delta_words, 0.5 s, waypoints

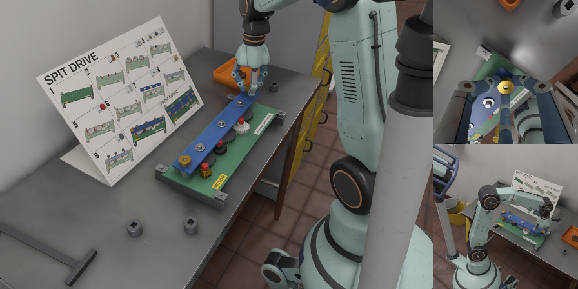R 106 544 859, 1 100 0, 91 -1 -40, 23, tips 0 -19 146, 17 10 146, -17 9 146. Base. Camera 1499, 1 67 75, 100 -1 0

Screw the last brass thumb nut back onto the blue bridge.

R right 1 cw 12 open 12t500493500i506503501m494504501 B499500500
